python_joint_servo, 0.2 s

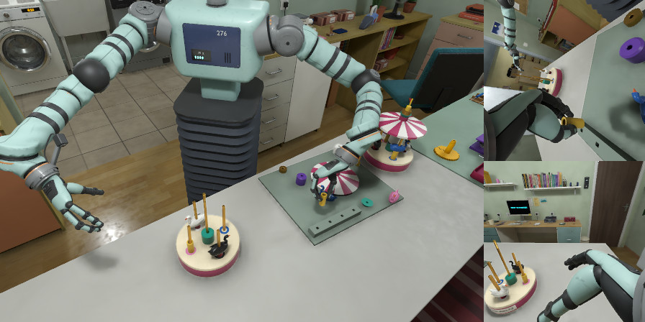R joints 74 24 -37 17 133 -83 0, 644 -120 201, -35 62 -70, 88 47 -2, 81, tips 13 -10 103, 18 89 104, 3 90 105. L joints -4 66 -2 104 108 -62 -60, 405 406 103, 37 12 -92, -31 95 0, 10, tips 13 -27 104, 20 -49 106, 5 -50 106. Torso joints 321. Base. Camera 1002 263 711, -75 -12 -65, -18 98 2
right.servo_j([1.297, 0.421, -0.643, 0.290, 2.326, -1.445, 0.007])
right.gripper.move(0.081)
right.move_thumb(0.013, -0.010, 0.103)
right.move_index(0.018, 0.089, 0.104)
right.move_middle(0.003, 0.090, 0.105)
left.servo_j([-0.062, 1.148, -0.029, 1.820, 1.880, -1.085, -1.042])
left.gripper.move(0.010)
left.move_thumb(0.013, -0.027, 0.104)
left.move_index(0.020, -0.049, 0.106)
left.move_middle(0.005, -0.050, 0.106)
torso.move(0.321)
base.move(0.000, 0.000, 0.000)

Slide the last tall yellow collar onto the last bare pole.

right.servo_j([1.302, 0.415, -0.641, 0.272, 2.328, -1.448, -0.002])
left.servo_j([0.035, 1.199, -0.074, 1.911, 1.840, -1.100, -0.852])
left.gripper.move(0.000)
left.move_thumb(0.014, -0.035, 0.102)
left.move_index(0.020, -0.044, 0.104)
left.move_middle(0.005, -0.046, 0.104)
